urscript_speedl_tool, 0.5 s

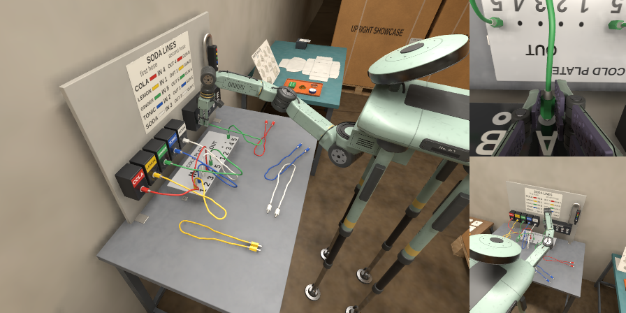R -155 712 1072, -14 99 5, -34 0 -94, 17. Base. Camera 915, -1 66 75, 100 1 0

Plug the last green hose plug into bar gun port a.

speedl(in_tool([-0.018, -0.002, 0.004, 0.00, -0.05, 0.00]), a=5)
rq_move(254)
set_base([-0.001, 0.000, 0.000])
